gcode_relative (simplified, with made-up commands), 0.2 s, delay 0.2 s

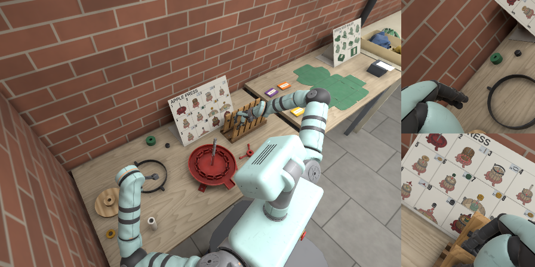R 459 -472 142, 7 29 -96, 97 -22 0, 8, tips 13 26 105, 18 47 106, 3 47 106. L 528 168 270, -3 -4 -100, -94 34 1, 81, tips 13 10 103, 18 -89 104, 3 -90 105. Base. Camera 63 346 1092, 41 -50 -76, -75 -66 3

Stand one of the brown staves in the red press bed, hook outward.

T1 G91 G1 X-0.1 Y0.1 Z17.2 A0.0 B0.0 C0.3 S0.0
T1 M100 (thumb) 0.0 1.9 -0.6
T1 M100 (index) 0.0 -1.1 -0.3
T2 G91 G1 X0.2 Y-0.3 Z0.0
